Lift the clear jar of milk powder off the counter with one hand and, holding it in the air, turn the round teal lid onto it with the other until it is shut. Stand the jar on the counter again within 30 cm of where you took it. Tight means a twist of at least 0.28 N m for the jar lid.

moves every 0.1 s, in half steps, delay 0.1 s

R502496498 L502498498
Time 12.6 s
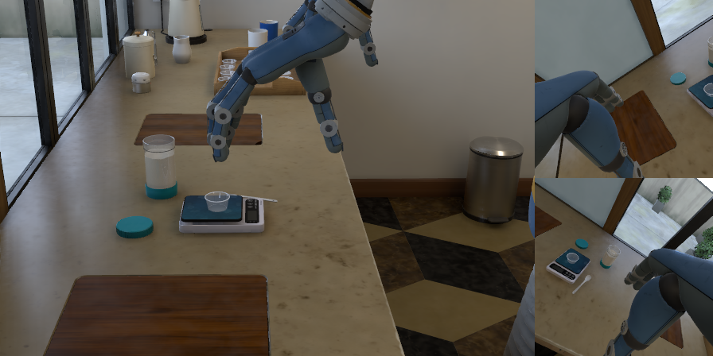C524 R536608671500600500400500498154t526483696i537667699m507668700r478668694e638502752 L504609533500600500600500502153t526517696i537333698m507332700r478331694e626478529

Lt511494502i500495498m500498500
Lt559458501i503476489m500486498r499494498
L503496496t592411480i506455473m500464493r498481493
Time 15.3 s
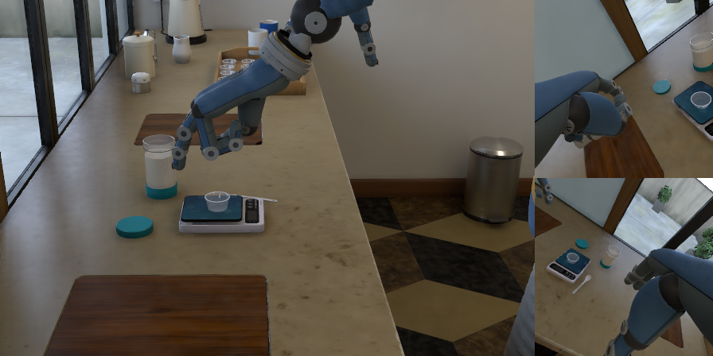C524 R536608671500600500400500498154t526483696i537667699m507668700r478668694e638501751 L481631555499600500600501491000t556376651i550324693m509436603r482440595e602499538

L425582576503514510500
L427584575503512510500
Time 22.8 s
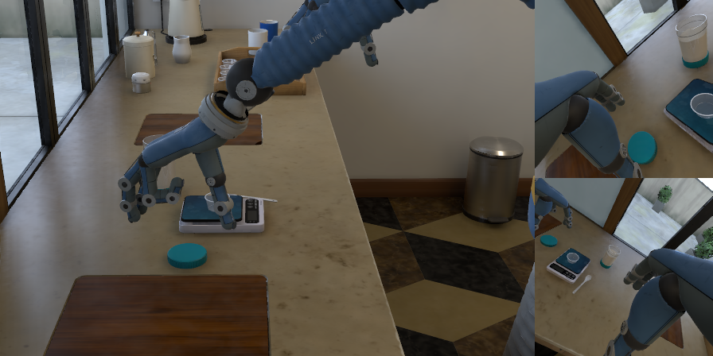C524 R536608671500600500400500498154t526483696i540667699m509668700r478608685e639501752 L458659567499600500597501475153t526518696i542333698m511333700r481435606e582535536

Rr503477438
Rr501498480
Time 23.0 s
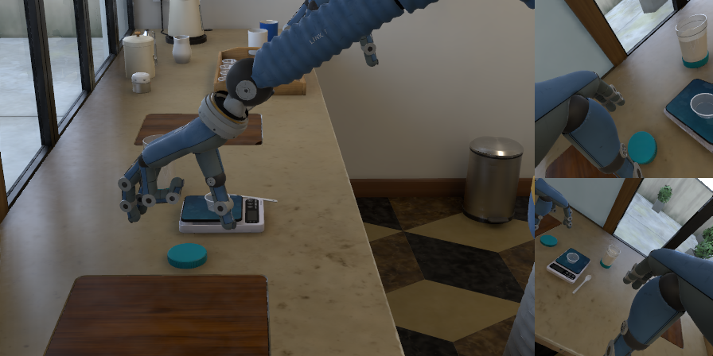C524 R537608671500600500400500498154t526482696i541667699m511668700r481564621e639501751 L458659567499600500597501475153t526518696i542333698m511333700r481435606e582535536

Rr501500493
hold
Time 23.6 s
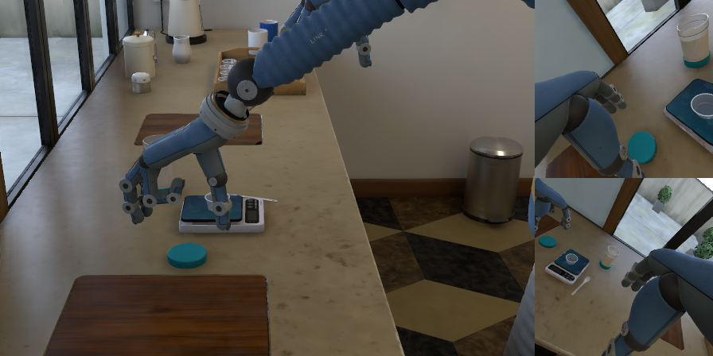C524 R533608671500600499400500498138t527492698i542653700m511658700r482565607e637502751 L458659567499600500597501478132t526503698i542347700m511342700r481435606e582535537

R380512524465508505500t500510500i500489500m500488500e450574527 L504504499500480500500t500497500i500507500m500512500
R373514529456510508500t500511500i500494500m500488500e449588533 L504504499500478500500t500496500i500503500
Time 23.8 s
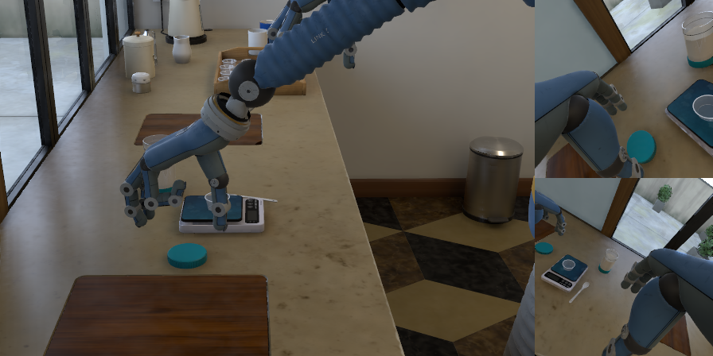C524 R527609672500600494400500498130t527495698i542649700m511654700r482565607e634504751 L458660567499600500598501481124t526499698i542351700m511346700r481435606e583535540

R369512530454512510500t500504500i500496500m500495500e449592531 L504504499498476500500i500502500
R369512528452514512500t500504500m500495500 L506504497498474500500t500496500i500499500m500499500
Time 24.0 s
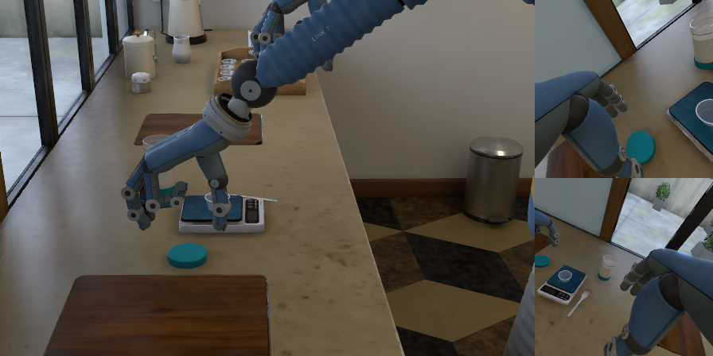C524 R513611674500598480400500501113t527504698i542642700m511644700r482565607e630511754 L458660567499600501599501489116t526496698i542354700m511355700r481435606e583535544

R369514526452514514500t500504500 L506506497498474500500t500487501i499505500m500504500r500500496
R367514526452514514500 L505506497498474500500t500499500i500499500m500501500r500501500
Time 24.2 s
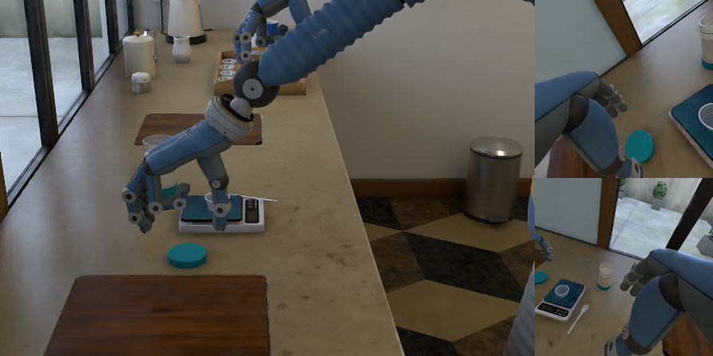C524 R504612675498595470400499504112t527505698i542642700m511643700r482565607e627518757 L458661567499600501600501495114t526495698i542355700m511355700r481435606e584535549

R369516528452514514500i500498500r500500499 L505506497498474500500t500492500i500504500m500507499r500500498
R369516528452516514500t500508500i500495500m500495499r500500496e434606495 L504506499498476498500t500507499i500499499m500499500r500500502
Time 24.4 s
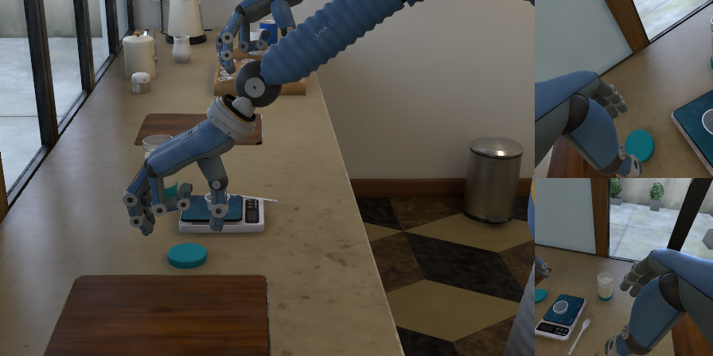C524 R491614676495589455400498507107t527508698i542641700m511641700r482565607e622526758 L459662567499600501600501505107t526489699i542356700m511357700r482436605e585535554

R373518531454516514500t500501500i500499500m501500500r500500499e433608487 L504506499498476498500
R379516528456518514500i500501500m500501500r500500501e434606479 L504504499498478500500r500500502
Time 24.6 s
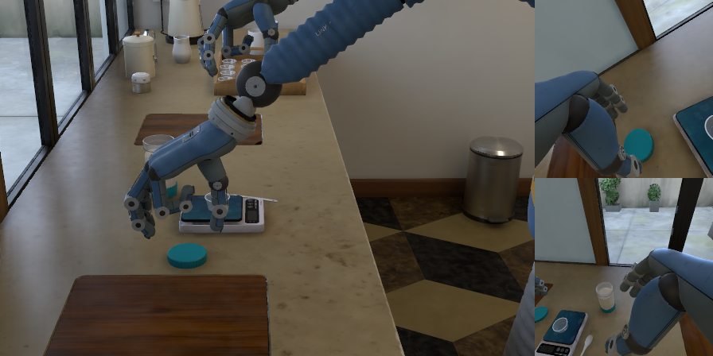C524 R479615678493582443401498510101t527512698i542638700m511638699r482565605e617535758 L459663567500600501599500512106t526490698i542357700m511358699r481435605e586536560

R386518525460516513500i500503500e435616473 L504504499498478500500i500499500
R396528522462516511500t500498500e434624467 L506504499498478500500
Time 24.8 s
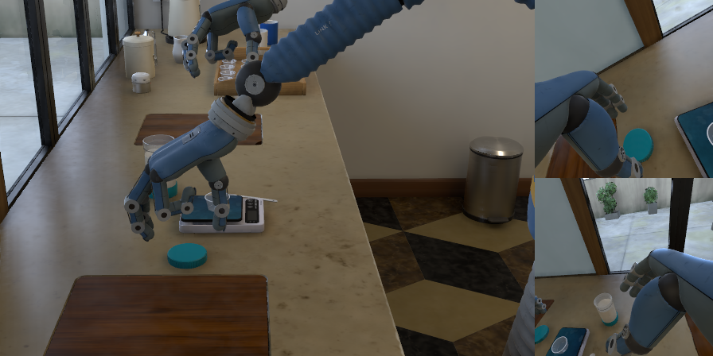C524 R469616680489574434401497513104t526510698i542640700m511640699r482565606e613543757 L459663567500600501598500519112t526494698i542356699m511356700r481435606e586538564

R405540519462516511500e437632461 L504504499498480500500e496552530
R419560515462516511500e445640460 L504504499498480500500
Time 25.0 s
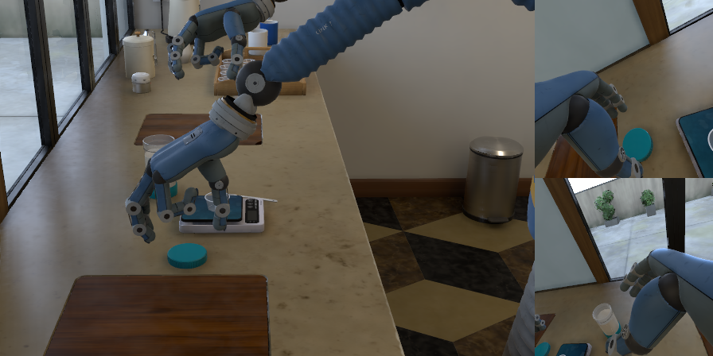C524 R460618681486566427401497516105t526509698i542641700m511641699r482565607e608552755 L459664567500600501597500525113t526495698i542356700m511356700r481435607e587540568

R440582514460516511500e457650462 L505504497498482500500e488548511
R458600508460516509500e471660462 L505504497498482500500
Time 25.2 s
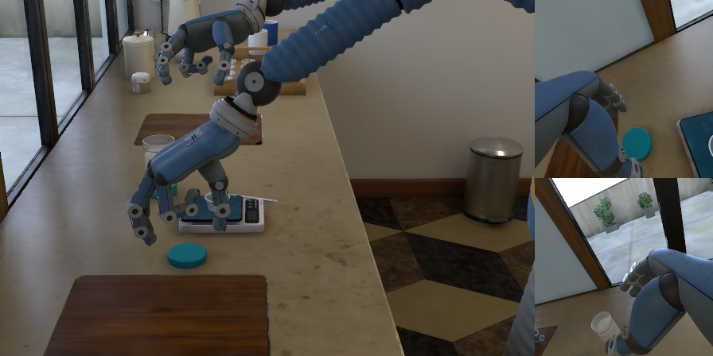C524 R452623682483558420402497519106t526509698i542641700m511641699r482565607e603562753 L459665567500600500595500531113t526495698i542356700m511356700r481435607e588541571

R478616501458516508500e479666459 L505504497500482500500e488546498
R489624490456516508500e485668449 L504504499500482500500e487546494
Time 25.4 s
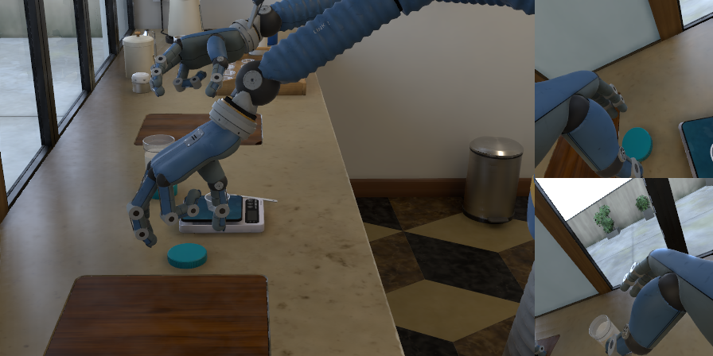C524 R448631683480549415403498522106t526509698i542641700m511641699r482565607e601573750 L459665567500600500593500536113t526495698i542356700m511356700r481435607e588543572

R494624471461516507500e484662437 L503502496500482500500
R490614454467514506500e479650416 L503500496500484500500e484546486
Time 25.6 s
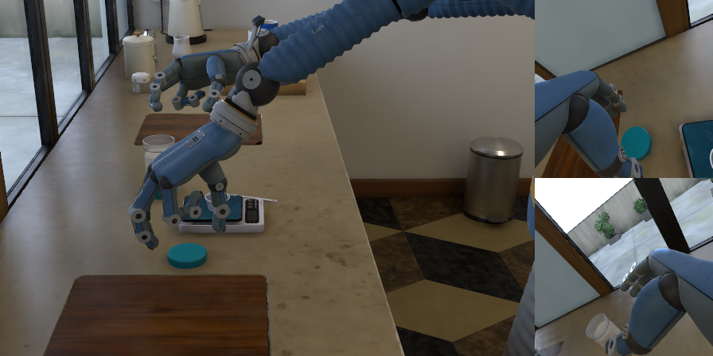C524 R447638682477541412403499524106t526509698i542641700m511641699r482565607e600586748 L459666567500600500592500540113t526495698i542356700m511356700r481435607e588544573

R486594438477510505500e473622405 L505502497500486500500
R485574431 L505502497500488500500
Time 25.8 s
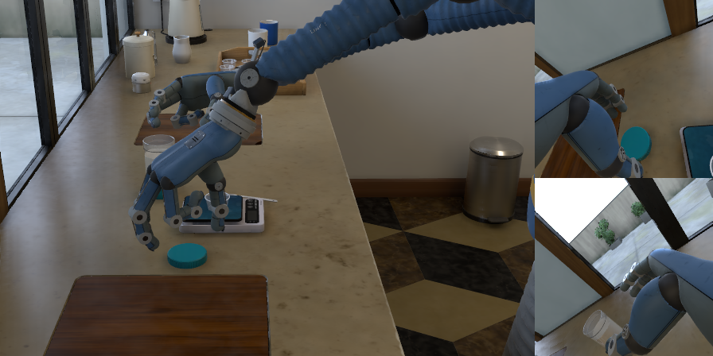C524 R446650678473529408404500528106t526509698i542641700m511641699r482565607e600598744 L459666567500600500589500546113t526495698i542356700m511356700r481435607e588545574

R487552436 L504502499500490500500e486542486
R490536444 L506504501500490498500
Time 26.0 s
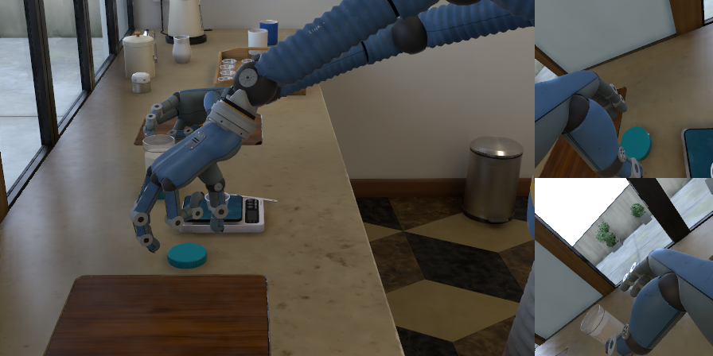C524 R444656672472526408404500529106t526509698i542641700m511641699r482565607e598606737 L459667567500600500587500549113t526495698i542356700m511356700r481435607e588546574

R495522461
L504500499
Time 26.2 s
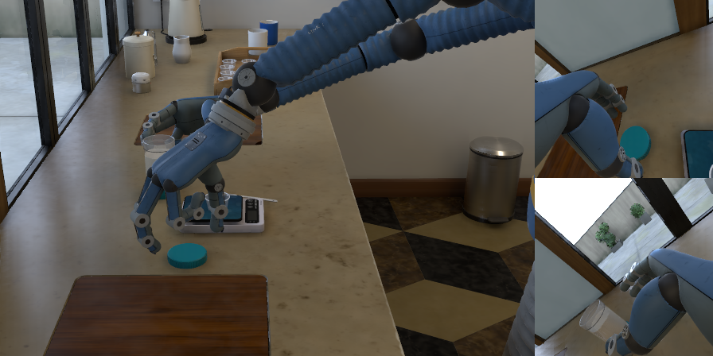C524 R443660668471526408405500530106t526509698i542641700m511641699r482565607e596609733 L459667567500600500586500552113t526495698i542356700m511356700r481435607e587547574

hold
hold
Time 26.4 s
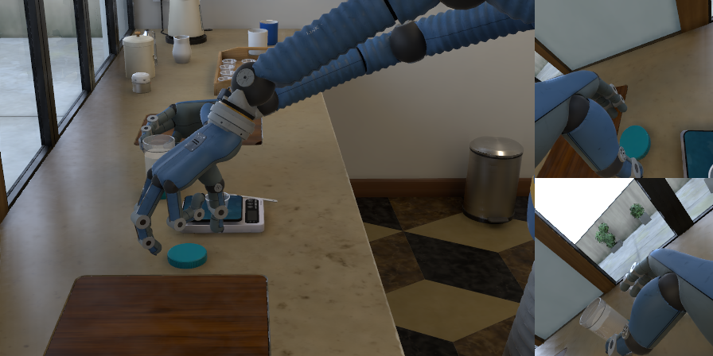C524 R442660666471525408405500530106t526509698i542641700m511641699r482565607e596610731 L459668567501600500585499552113t526495698i542356700m511356700r481435607e587548574

hold
R498502471t500502500i500497500m500497500 L504514499t500497500i500503500m500502500
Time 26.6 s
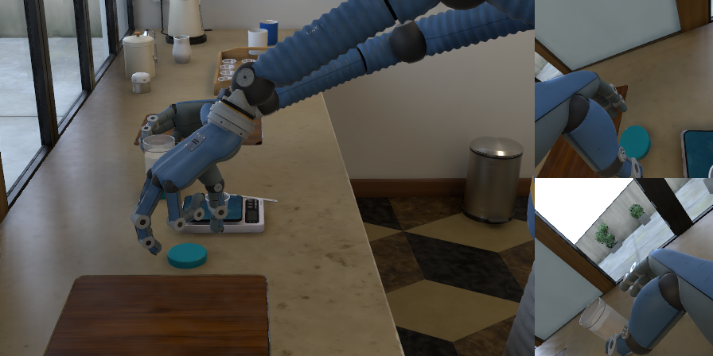C524 R442660666471526408405500530106t526509698i542641700m511641699r482565607e596610731 L459668567501600500585499552113t526495698i542356700m511356700r481435607e587548573

R491510444t500504500i500495500m500495500 L506532499500500502500t500494500i500506500m500505500
R487516421500500498500i500495500 L506546501
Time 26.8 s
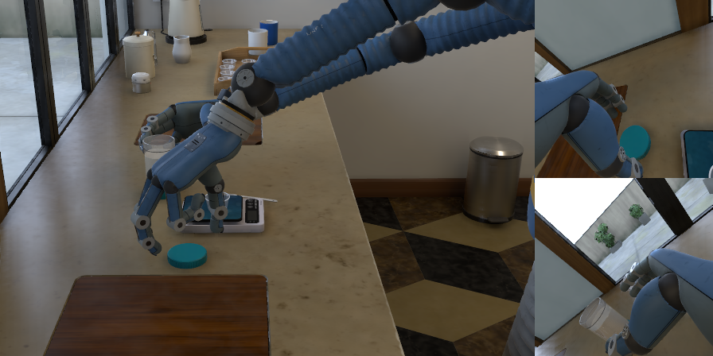C524 R442661666470526408405500531105t526509698i542640700m511640699r482565607e596610731 L459668567501600500585499552112t526494698i542356700m511356700r481435607e587548573

R483518415t500504500i500495500m500495500 L506548499t500495500i500506500m500505500
R486514427t500504500i500495500m500495500 L504540501t500495500i500506500m500505500e484560482
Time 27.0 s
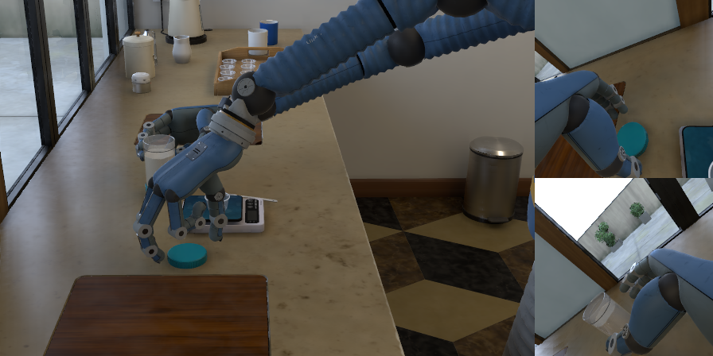C524 R440663658471526408405500530098t527512698i542636700m511636699r482565607e593612726 L459673567501600500585499552103t527490698i542361700m511360700r481435607e586551574

R490508440i500495500m500495500 L506530501i500505500m500505500e485552478
R497504463t500504500i500495500m500495500 L506518501t500495500i500505500m500505500
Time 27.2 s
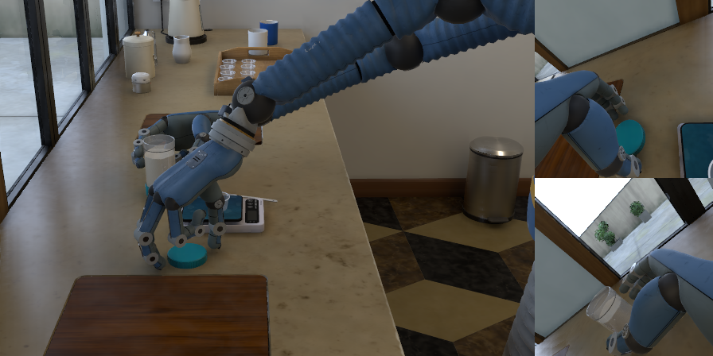C524 R438664652471526408405501530092t527515698i542633700m511633699r482565607e591613721 L459677567500600500585500552096t527487698i542365700m511364700r481435607e586554574

Rt500504500i500495500m500495500 L506508499t500496500i500505500m500505500
Rt500504500i500495500m500495500 Lt500495500i500505500m500505500
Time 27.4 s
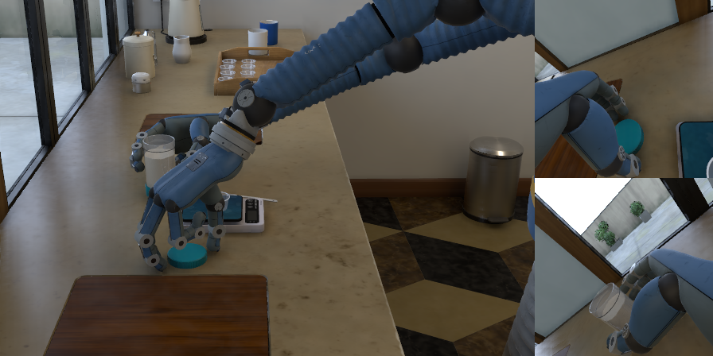C524 R437665649471526408405501530087t527517698i542630700m511630699r482565607e590613717 L459678567500600500585501552093t526486698i541368700m511365700r481435607e586555573

Rt500504500i500495500m500495500 Li500505500
R506496497t500504500i500495500m500495500 Lt500495500i500505500m501505500
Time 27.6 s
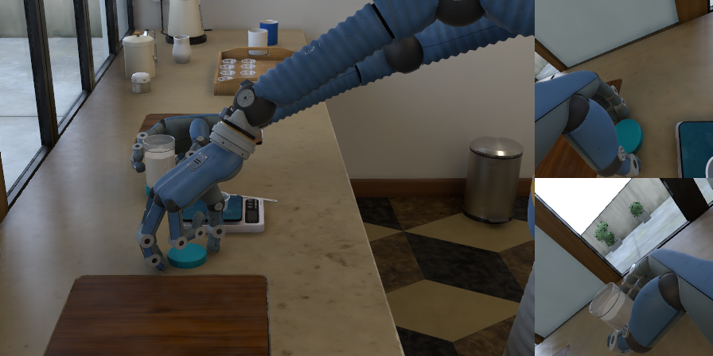C524 R437665649471526408405501530082t527519698i542627700m511627699r482565607e590614717 L459678567500600500585500552089t526485698i541371700m511368699r481435607e585555573

R506496497t500504500i500495500m500495500 Lt500495500i500505500
Rt500504500i500495500m500495500 Lt500494500i500505500m500505500
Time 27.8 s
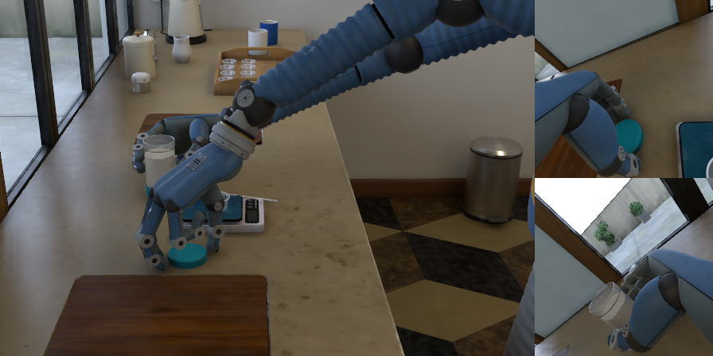C524 R437665649471526408405501530076t527521698i542624700m511624699r482565607e590614717 L459678567500600500585500552087t526484698i542373700m511370699r481435607e585555573

Rt500504500i500495500m500495500 Li500505500m500505500
Rt500505500i500495500m500495500 Lt500499500i500505500m500505500
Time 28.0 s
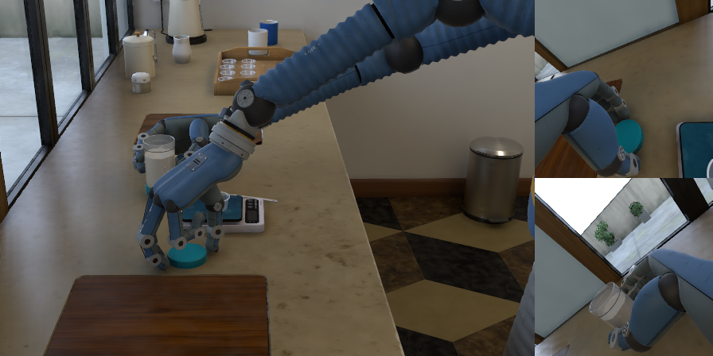C524 R437665649471526408405501530071t527524698i542621700m511621699r482565607e590614717 L459678567500600500585500552083t526483698i542375700m511372699r481435607e585555573

Rt500505500i500495500m500501500 Li500505500m500505500
Rt500501500i500499500m500499500 Li500505500m500505500
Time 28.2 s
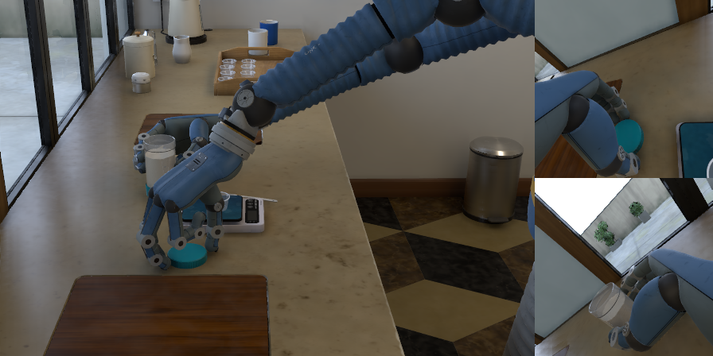C524 R437665649471526408405501530068t527525698i542619700m511619700r482565607e590614717 L459678567500600500585500552081t526483698i542377700m511374699r481435607e585555573

Rt500512498i500495499m500494498r500500497 Li500505500m500505500
Rt501525496i499489498m500488497r500500495 Li500505500m500505500
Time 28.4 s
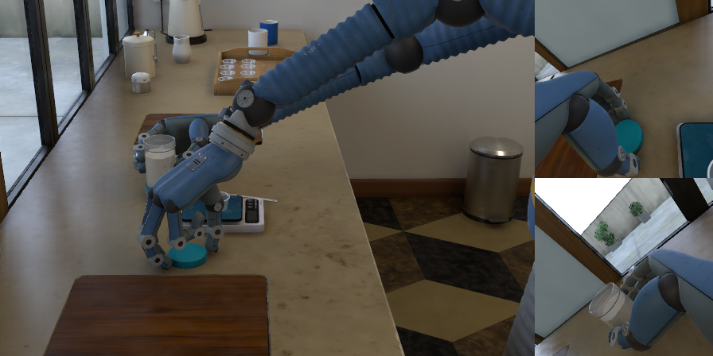C524 R437665649471526408405501530067t527526698i542618700m511620700r482565607e590614717 L459678567499600500585501552079t526483698i542378700m511378699r481435607e585555573

Rt502534493i498484496m500484495 Li500505500m500505500
Ri498484497r500500495 Li500505500m500505500
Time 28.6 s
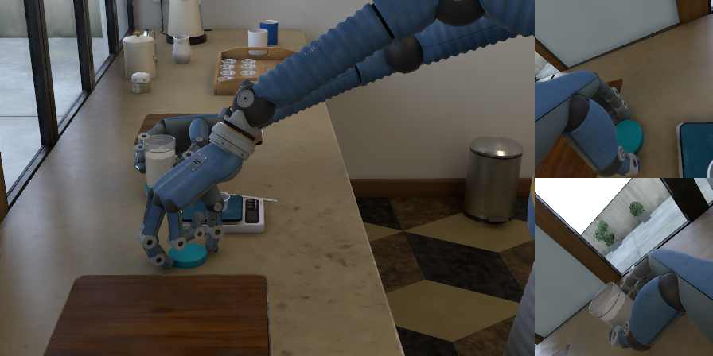C524 R437665649471526408405501530064t527528698i542617700m511618699r482565603e590614717 L459678567499600500585501552077t526483698i542380700m511381699r481435607e585555573

Rt502534493i498482496m499483495r500500495 Li500506500m500505500
Ri499482497m499483496 Li500506500m500505500
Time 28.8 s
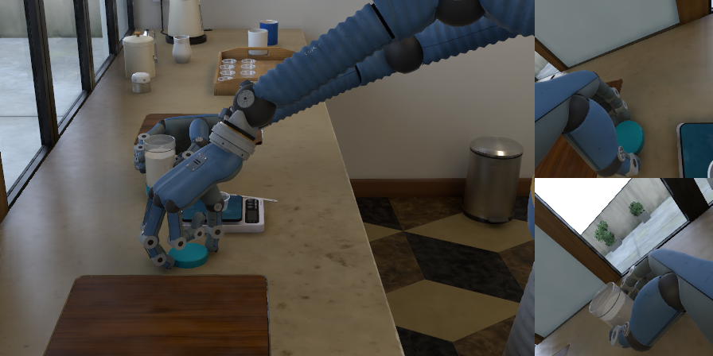C524 R437665649471526408405501530063t527528698i541617699m511618699r482565600e590614717 L459678567499600500585501552075t526484698i542381700m511384699r481435607e585555573

Rr500501496 L510508499i500507499m500499500
R508492497t503534493r500501496 Li500507499
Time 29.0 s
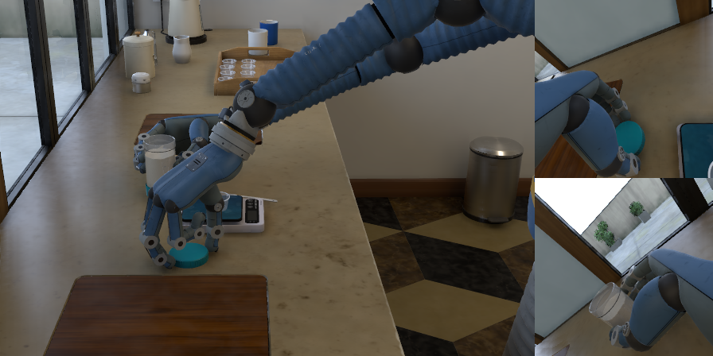C524 R437665649471526408405501530063t526528698i542617699m511618699r482565598e590614717 L459678567499600500585501552074t526484698i542382700m511385700r481435607e585555573

Li500507500
R508492497r500501496 Lt500494500i499501500m500502500
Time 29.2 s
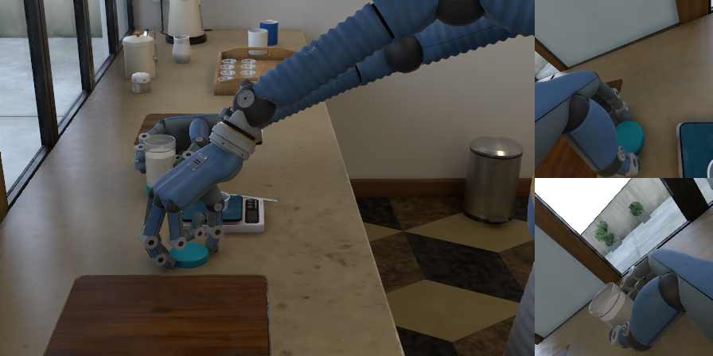C524 R437665649471526408405501531063t526528698i542617700m511617699r482566595e590613717 L459678567499600500585501552072t526483698i542386700m511384699r481435607e585555573

Lt501481499i499507499m500508498r500500497
Rr499502497 Lt502468497i498512497m499514496r500500495
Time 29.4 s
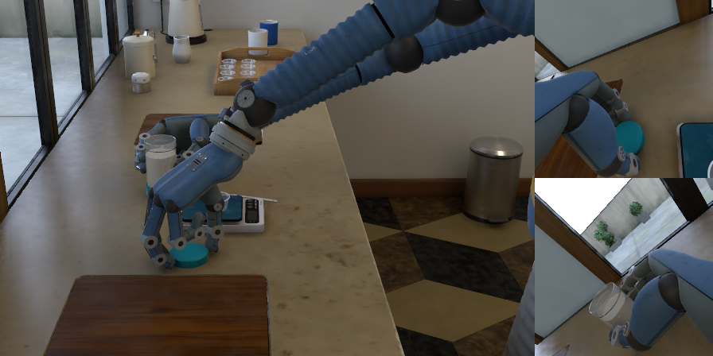C524 R437665649471526408405501531063t526528698i542616700m511617699r482566594e590613718 L459678567499600500585501552072t526483698i542387700m511384699r481435607e585555573

Lt503462495i498517496m499516495
Rr499502498 Lt503464495r500500495
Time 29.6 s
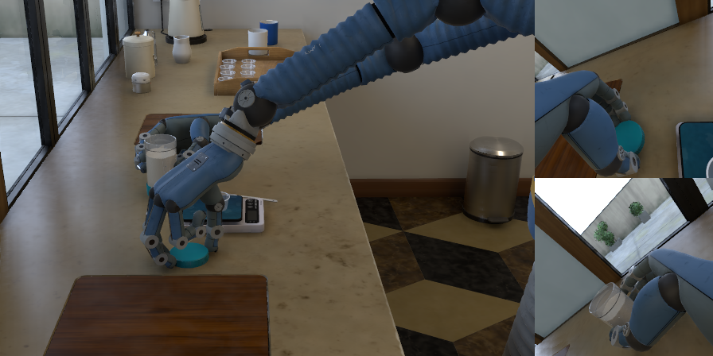C524 R438665649471526408405501531063t526528698i542616700m511617699r481567591e590613718 L459678567499600500585500552069t526481698i542387700m511385699r481435603e585555573

R505486497 L506500497t503463494i498518496m500518495r500500495
R505462497 L508478497e491510481
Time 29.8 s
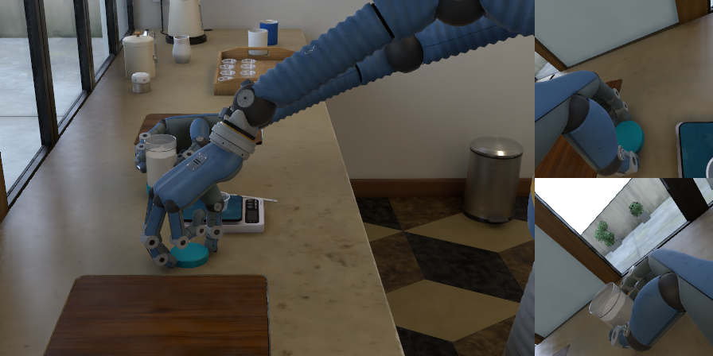C524 R438665649471526408405501530063t526528698i542616700m511617699r481568590e590613718 L459678567500600500585500552068t526480698i542387700m511385699r482435600e585555572

R506430497 L508448499500498500500r500499496e492484471
R517398494 L512410502500492500500t503463494r500499496e495458463
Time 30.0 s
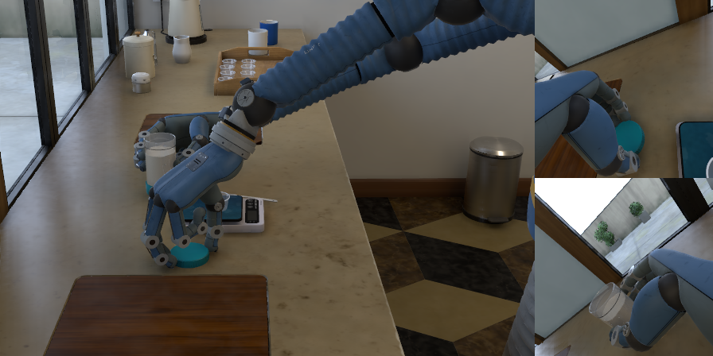C524 R437663649471526408405501531063t526528698i542616700m511617699r481569590e590613719 L459677567500600500585500552068t526480698i542387700m511385699r482435598e585554572

R534388488 L515384506500484500500e499450464
R566414477 L525380511500474500500r500499496e498458469
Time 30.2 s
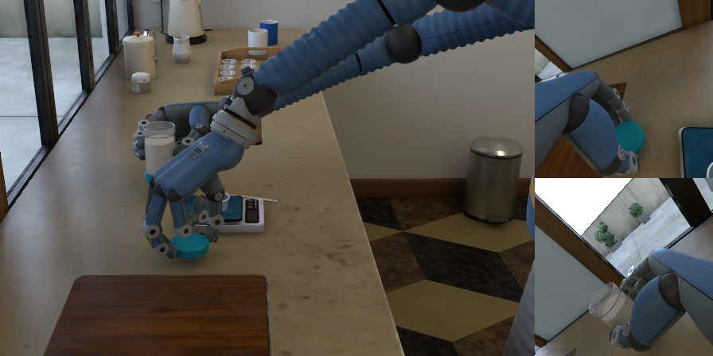C524 R438654648470526408405501531063t526528698i542616700m511617699r481569590e591609724 L460670567499600500584501555068t526480698i542387700m511386699r481434595e586548571

R592450462 L532384517500466498500e499470476
R613480453 L539390526500462498500r500498497e499476478
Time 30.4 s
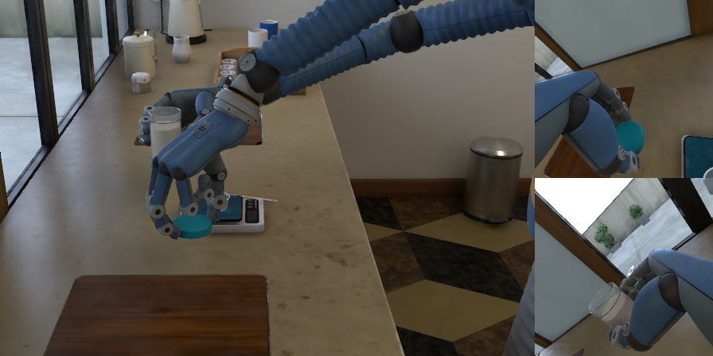C524 R441647647469526409405501532063t526528698i542616700m511617699r481569590e594604732 L461662568499600500581501559068t526480698i542387700m511386699r481434593e588540570

R620488446 L548392533501458496500e501482480
R627492445 L558394536501458496500r500498498e499484480
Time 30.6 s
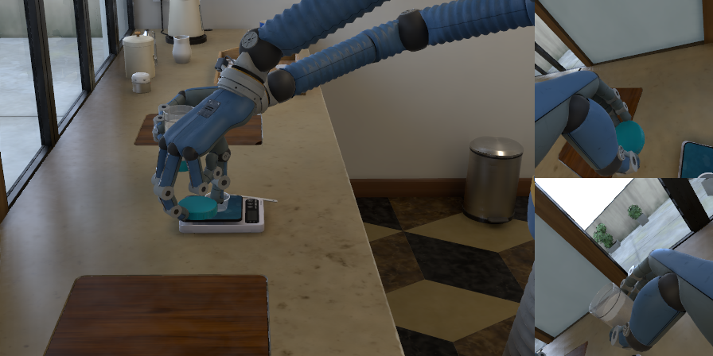C524 R450645644469527409406501533063t526528698i542616700m511617699r481569590e599605740 L464653570498600500574502568068t526480698i542387700m511386699r481433591e589535569

R629492443 L565396539501456496500e497492479
R629494441 L569398542503456496500e495498479
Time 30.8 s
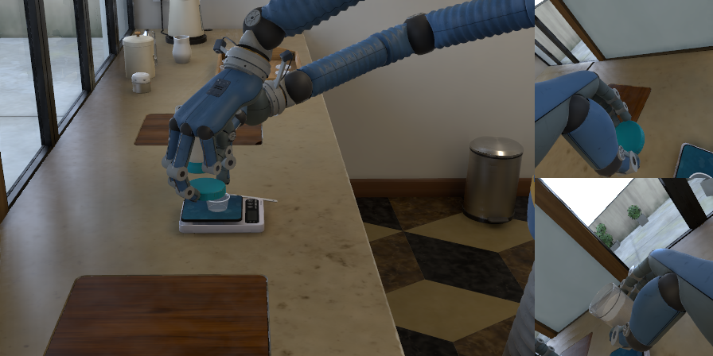C524 R463645639468528409406501533063t526528698i542616700m511617699r481569590e605608746 L469642574498600499562502578068t526480698i542387700m511386699r481432590e591530569

R627494441 L569400542503456496500e491508481
R627496441 L569402542503458496500e487514488
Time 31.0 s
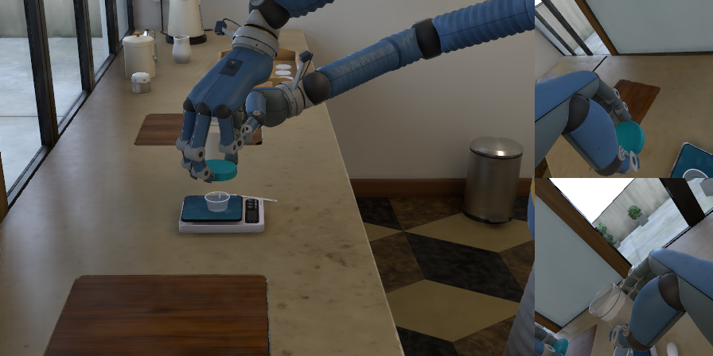C524 R474644634468528409406500533063t526528698i542616700m511617699r481569590e611612750 L475634578497600499551502586068t526480698i542387700m511386699r481431590e592526568

R627496443 L571404542503458494500e486522496
R627496443 L577412545503456494500e492526515
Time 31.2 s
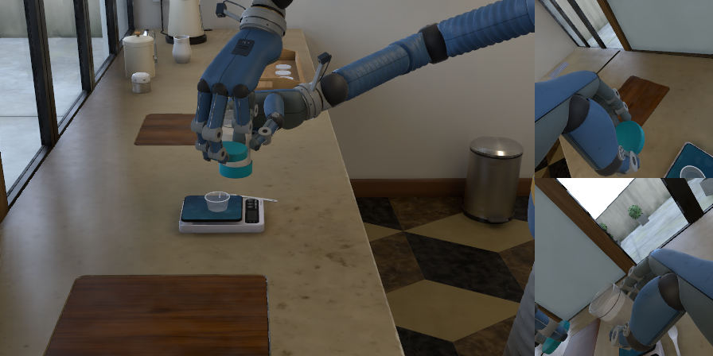C524 R484644630468527409406500533063t526528698i542616700m511617699r481569590e616616752 L480626581497600499540502592068t526480698i542387700m511386699r481431590e593523566

R627496443 L584424550503456494500e498528530
R623496444 L593440555503456494500e497530534
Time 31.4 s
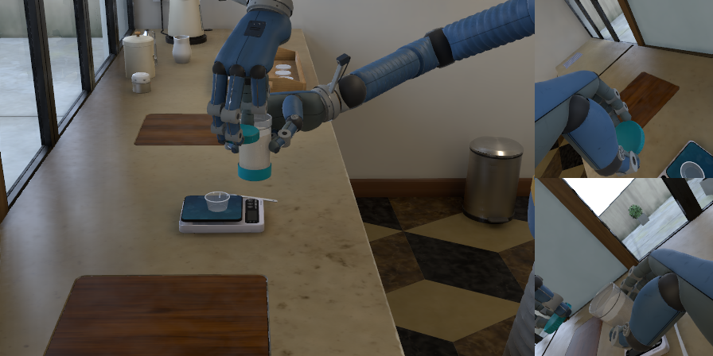C524 R495644625468527409406500533063t526528698i542616700m511617699r481569590e621620754 L486619585497600499528501596068t526480698i542387700m511386699r481431590e594522566

R616496447 L600454562501458494500e499532536
R604496452 L604472565501458494500e498536542
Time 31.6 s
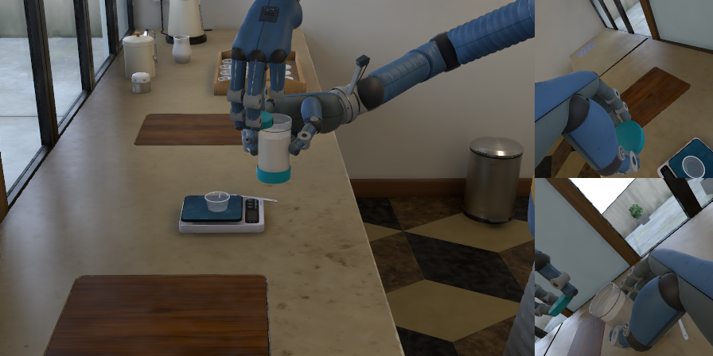C524 R503643622468527409406500533063t526528698i542616700m511617699r481569590e625623755 L492615589497600500518501598068t526480698i542387700m511386699r481431590e595520569

R589496458t505534493i498483496e518514502 L604486565501458494500e502536547
R572498463e512508502 L601500560501460494500e502538547
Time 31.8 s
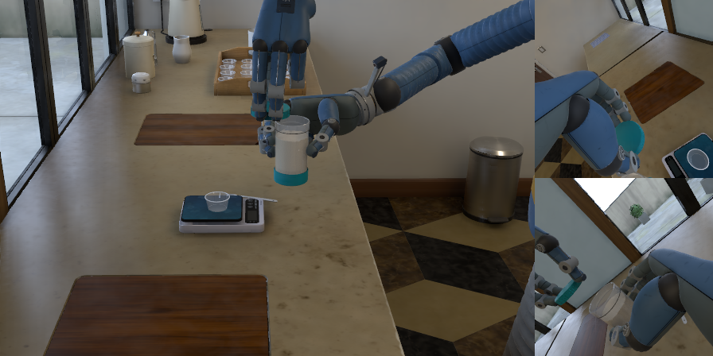C524 R512643618469527409406500533063t526528698i542616700m511617699r481569590e629626756 L500612594497600499506501600068t526480698i542387700m511386699r481431590e597520571

R556500471e508506501 L595510557501464496500e502536545
R535498481e504506499 L582520550501472496500
